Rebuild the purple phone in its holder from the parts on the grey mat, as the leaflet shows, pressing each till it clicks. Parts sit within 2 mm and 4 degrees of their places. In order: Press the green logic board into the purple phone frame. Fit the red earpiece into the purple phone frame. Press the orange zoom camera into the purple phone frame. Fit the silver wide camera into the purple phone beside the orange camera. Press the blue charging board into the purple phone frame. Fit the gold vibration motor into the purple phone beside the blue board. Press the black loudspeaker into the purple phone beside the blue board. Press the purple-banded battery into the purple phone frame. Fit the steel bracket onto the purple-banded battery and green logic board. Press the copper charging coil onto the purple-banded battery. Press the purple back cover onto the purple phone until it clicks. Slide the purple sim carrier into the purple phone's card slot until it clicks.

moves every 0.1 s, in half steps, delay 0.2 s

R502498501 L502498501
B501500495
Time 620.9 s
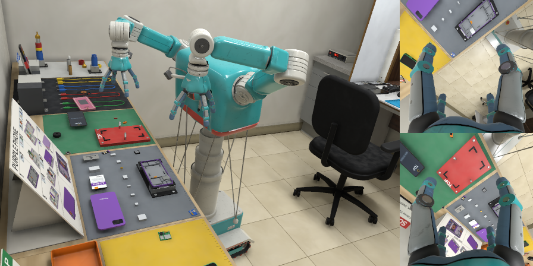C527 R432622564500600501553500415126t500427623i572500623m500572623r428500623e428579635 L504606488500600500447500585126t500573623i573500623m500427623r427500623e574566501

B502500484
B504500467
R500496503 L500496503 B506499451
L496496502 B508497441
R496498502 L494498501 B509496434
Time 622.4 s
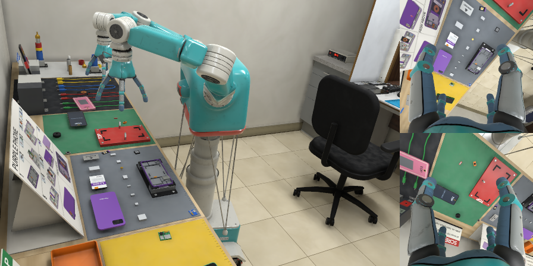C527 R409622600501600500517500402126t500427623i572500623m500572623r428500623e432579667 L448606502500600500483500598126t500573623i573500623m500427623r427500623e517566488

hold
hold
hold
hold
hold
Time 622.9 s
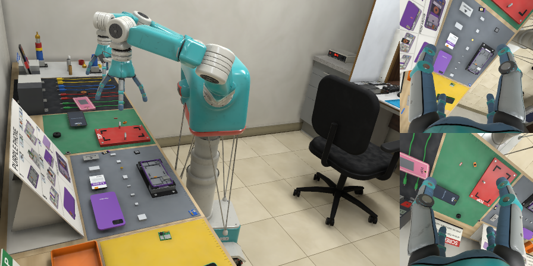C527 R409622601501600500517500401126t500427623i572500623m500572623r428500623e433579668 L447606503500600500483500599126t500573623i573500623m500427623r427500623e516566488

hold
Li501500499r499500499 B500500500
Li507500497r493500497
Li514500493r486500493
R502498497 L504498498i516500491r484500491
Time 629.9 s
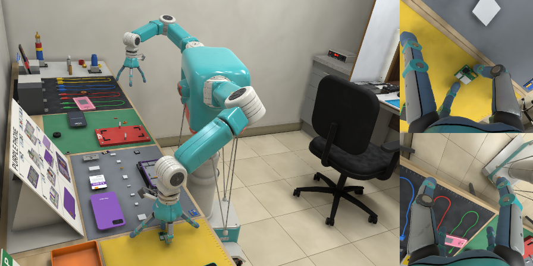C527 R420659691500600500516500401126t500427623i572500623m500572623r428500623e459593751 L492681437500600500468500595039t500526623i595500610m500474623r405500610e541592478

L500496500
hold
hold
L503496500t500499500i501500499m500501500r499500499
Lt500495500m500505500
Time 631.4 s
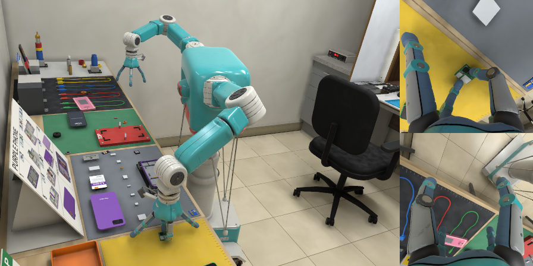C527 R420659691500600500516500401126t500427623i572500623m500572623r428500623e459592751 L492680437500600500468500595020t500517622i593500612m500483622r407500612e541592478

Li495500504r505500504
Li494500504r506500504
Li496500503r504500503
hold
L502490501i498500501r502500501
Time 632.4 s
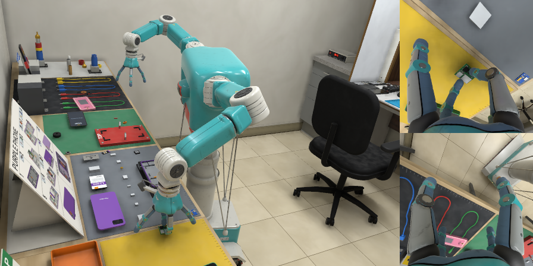C527 R420659691500600500516500401126t500427623i572500623m500572623r428500623e459593751 L491671440500600500468500595020t500517623i584500618m500483623r416500618e547591479

L473480618500490500500i498500501r502500501e527502510
L471492624500490500500e517504504
L473498618500492500500i499500500r501500500e504500501
L477498609503492500500e492498497
L479500595503494500500e485500494
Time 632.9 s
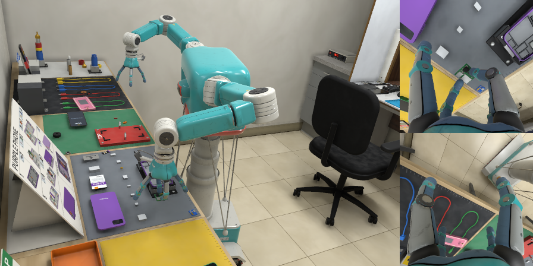C527 R420658691500600500516500401126t500427623i572500623m500572623r428500623e459592751 L484666469500600499461501592020t500517623i579500620m500483623r421500620e553591482

L480500584i497500501r503500501
L486502568
L488504555
L492506536
L495510521
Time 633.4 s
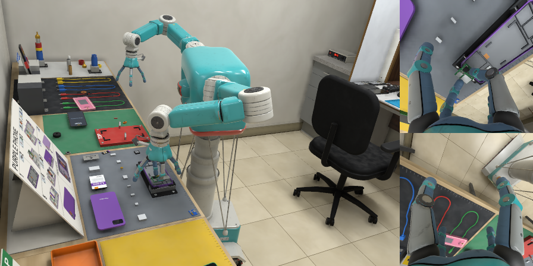C527 R420659691500600500516500401126t500427623i572500623m500572623r428500623e459592751 L480667490500600500459500591020t500517623i576500621m500483623r424500621e548591480

L500508510
hold
hold
hold
hold
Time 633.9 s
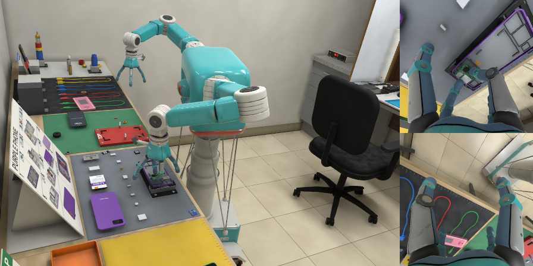C527 R420659691500600500516500401126t500427623i572500623m500572623r428500623e459592751 L479669493500600500459500591020t500517623i576500621m500483623r424500621e546590479

L500500500
L500504500499500502500
L502508501
L502508504
L502508504500498500500
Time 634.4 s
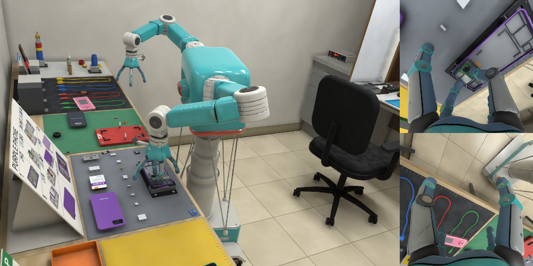C527 R420659691500600500516500401126t500427623i572500623m500572623r428500623e459592751 L479670493500600500459500591020t500517623i576500621m500483623r424500621e546590479

L502510501
L500510500
L500510500
L503508500
L503508500
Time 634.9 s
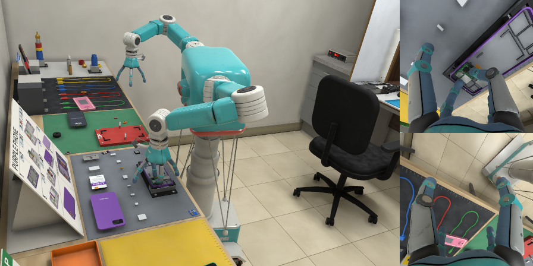C527 R420659691500600500516500401126t500427623i572500623m500572623r428500623e459592751 L479673494500600500458500591020t500517623i576500621m500483623r424500621e544590479

L501512498
L501516498
L501518498
L501522498
L500500497500500500500
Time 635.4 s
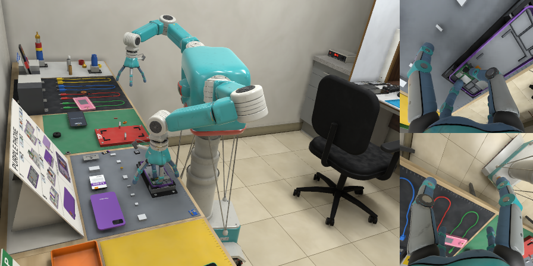C527 R420659691500600500516500401126t500427623i572500623m500572623r428500623e459592751 L479674494499600499458500591020t500516622i576500621m500483622r424500621e544590479

hold
L501500498
hold
hold
hold
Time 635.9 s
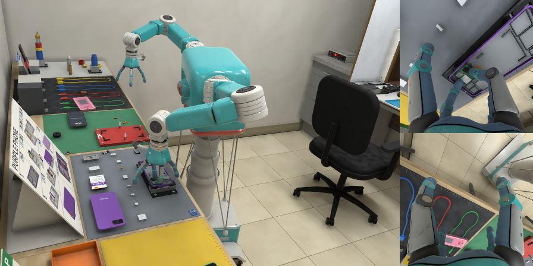C527 R420659691500600500516500401126t500427623i572500623m500572623r428500623e459592751 L479674494499600500458500591020t500516623i576500621m500483623r424500621e544590479

hold
Lt500494497i502500499m500509495r498500499
L503498500t500500499i509500495m500502498r491500495
Lt500506500i517500490m500495500r483500490
L501494498t500508501m500493501
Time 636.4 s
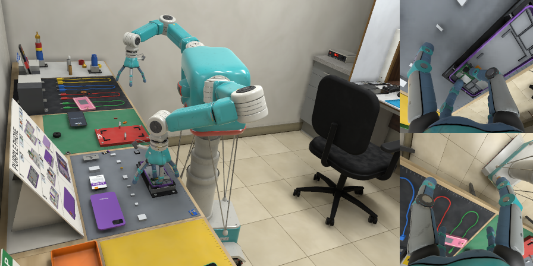C527 R420659691500600500516500401126t500427623i572500623m500572623r428500623e459592751 L479674494499600500458500591020t500517622i578500620m500483622r422500620e544590479

L500484500t500508501i510500493m500492501r490500493
L499472504t500504501i506500495m500495501r494500495
L490456517t500501500m500498500
L477444535501502498500
L459458562501512498500
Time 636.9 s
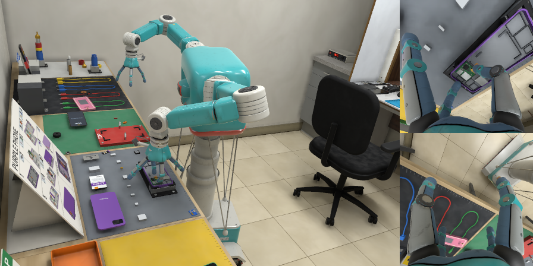C527 R420659691500600500516500401126t500427623i572500623m500572623r428500623e459592751 L478668495499600499458500591036t500525623i595500610m500476623r405500610e545590479

L446478584500522500500i501500499r499500499
L444492593500532500500
L449496594500540500500
L454498593502546501500e393490510
L458498590502550501500e397486518
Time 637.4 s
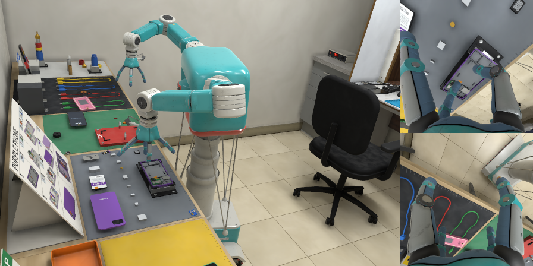C527 R420659691500600500516500401126t500427623i572500623m500572623r428500623e459592751 L465663516500600499480501598035t500525623i596500608m500476623r404500608e523588477

L464498589500552500500
L469498589500552500500
L470498587502554501500
L472498585502556501500
L472498585500554500500e411494553
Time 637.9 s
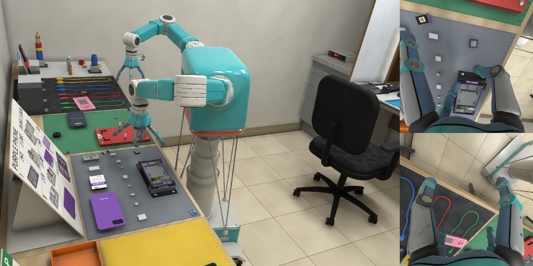C527 R420659691500600500516500401126t500427623i572500623m500572623r428500623e459592751 L455663540500600500528500596035t500525623i596500608m500476623r404500608e496586484

L470496584500554500500
L466496583500554500500
L464498582500554500500
L463498584500554500500
L462498586502554501500
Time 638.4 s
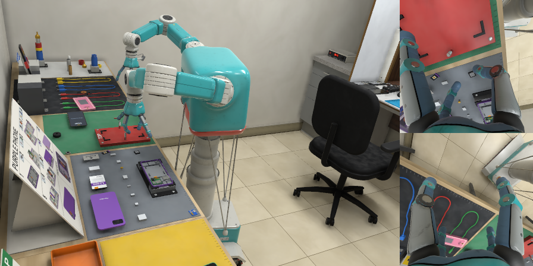C527 R420659691500600500516500401126t500427623i572500623m500572623r428500623e459592751 L446663563500600500572500570035t500525623i596500608m500476623r404500608e473586500

L462498586502550501500e442508574
L459498589500548500500e445510581
L459496593500546500500e450514585
L457498595500542500500e455516591
L454496600502532501500
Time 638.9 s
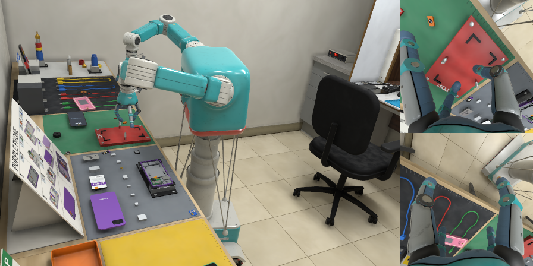C527 R420659691500600500516500401126t500427623i572500623m500572623r428500623e459592751 L435663587501600500596499529035t500525623i596500608m500476623r404500608e457589521

L453498604502522501500
L455500598500512503500
L459506589
L466520572
L476534554
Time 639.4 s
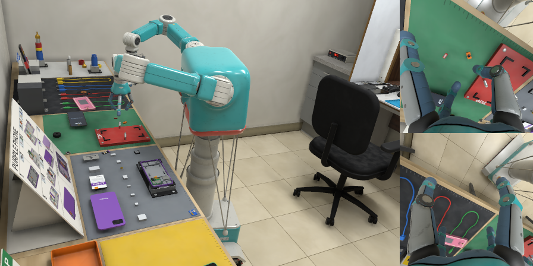C527 R420659691500600500516500401126t500427623i572500623m500572623r428500623e459592751 L422664613500600500599500511035t500525623i596500608m500476623r404500608e449595547

L485542531
L494540515500500500500
L499532504
L500520500
L501508498
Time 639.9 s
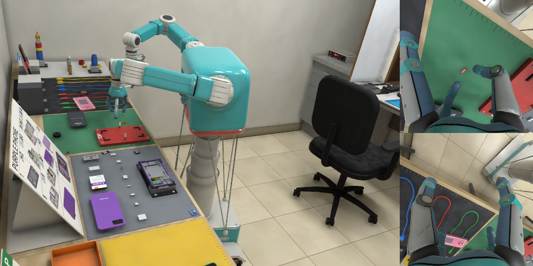C527 R420659691500600500516500401126t500427623i572500623m500572623r428500623e459592751 L418674621501600500599499511035t500525623i596500608m500476623r404500608e448603557

hold
hold
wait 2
L502500501500498500500t500495500m500504500
L499502502500496500500
L497506500500496500500t500495500m500504500
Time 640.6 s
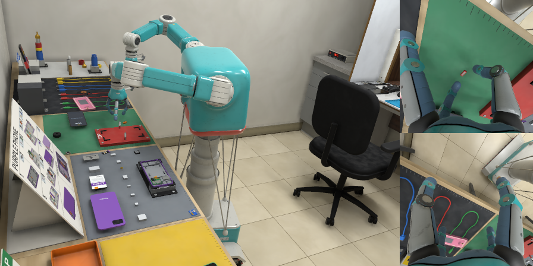C527 R420659691500600500516500401126t500427623i572500623m500572623r428500623e459592751 L418676621501600500599499512034t500524623i596500608m500476623r404500608e448604557

L497506500502496501500t500498499m500503499
L498506499500494503500t500495498i497500503m500508497r503500503
L498506499499494502500t500499500i500500501m500501500r500500501
L499506502500496500500t500497499i498500502m500505498r502500502
L499506502500496500500t500494498i497500503m500508497r503500503
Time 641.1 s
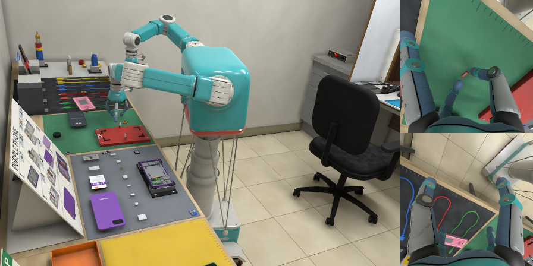C527 R420659691500600500516500401126t500427623i572500623m500572623r428500623e459592751 L417678621500600500599500517020t500517622i595500609m500484621r405500609e448605558

L497504500500496500500t500500501i501500499m500500501r499500499
L497504498t500498500i500500499m500503500r500500499
L498504496t500505502i503500497m500494503r497500497
L498504496i502500498r498500498
L500504497t500503501
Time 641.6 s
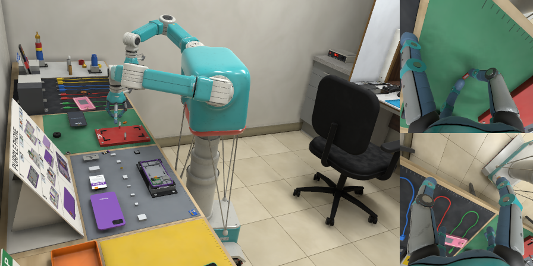C527 R420659691500600500516500401126t500427623i572500623m500572623r428500623e459592751 L416680621500600500598500519015t500515622i594500610m500486622r406500610e448607558

L500504497
L502498501
hold
hold
Lt500501500
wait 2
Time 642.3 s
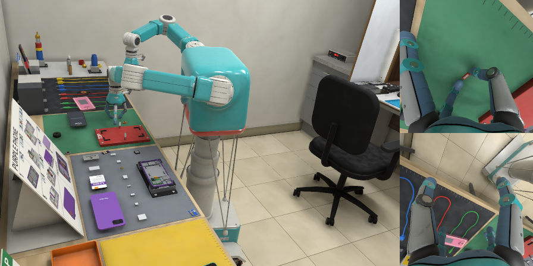C527 R420659691500600500516500401126t500427623i572500623m500572623r428500623e459592751 L416681621500600500598500519022t500518623i596500609m500482623r404500609e448607558

L503496500t500501501
L503494500
L500494500
hold
Lt500499499
hold
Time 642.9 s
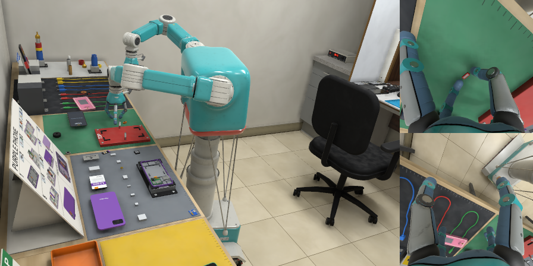C527 R420659691500600500516500401126t500427623i572500623m500572623r428500623e459592751 L416680621500600500598500519024t500519624i596500609m500482623r404500609e448607558

Lt500495500m500504500
Lm500505500
Lt500495500m500505500
Lt500494500m500505500
Lt500495500m500505500
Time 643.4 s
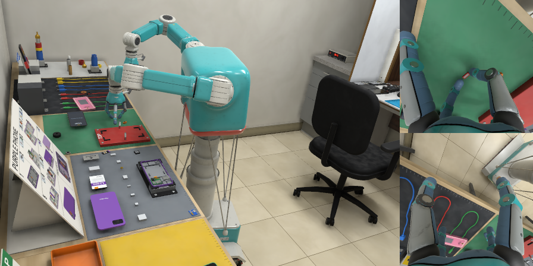C527 R420659691500600500516500401126t500427623i572500623m500572623r428500623e459592751 L416680621500600500598500519016t500514623i596500609m500485623r404500609e448607558

Lt500495500m500506500
Lt500498499m500502499
Lt500496497i499500501m500507496r501500501
Lt500493497i496500503m500510495r504500503
Lt500493497i495500504m500510495r505500504
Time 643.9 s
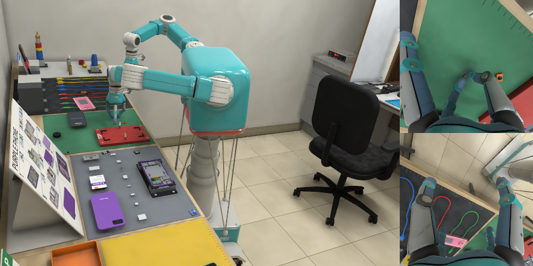C527 R420659691500600500516500401126t500427623i572500623m500572623r428500623e459592751 L416680621500600500598500519004t500508623i596500609m500491623r404500609e448607558

Lt500492496i495500504m500511494r505500504
Li495500504m500512493r505500504
Li495500504r505500504
L503496500t500492496i494500504r506500504
L503484500i494500504r506500504
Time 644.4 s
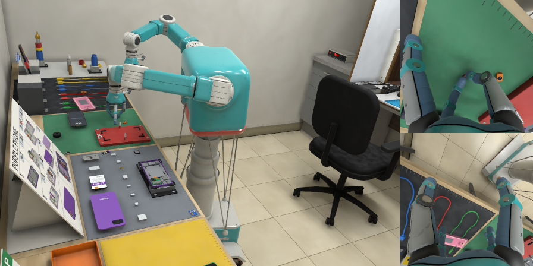C527 R420659691500600500516500401126t500427623i572500623m500572623r428500623e459592751 L416680621500600500598500519003t500508623i589500614m500491623r411500614e448607558

L501466498i494500503r506500503
L505442493i494500503r506500503
L512426479i494500503r506500503
L529430449500498500500
L544444416500496500500i496500502r504500502
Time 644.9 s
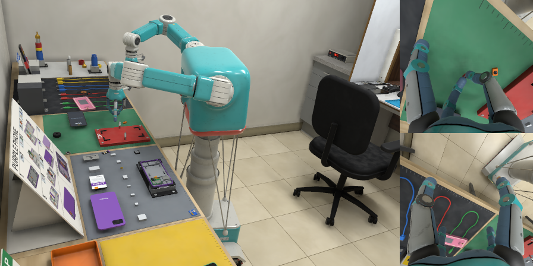C527 R420659691500600500516500401126t500427623i572500623m500572623r428500623e459592751 L417671620500600500598500519003t500507623i581500619m500491623r419500619e448600554

L553470393500494500500
L558488387500494500500
L559498385498494499500
L559500385498492499500e548482390
L559498385501490498500e559482395
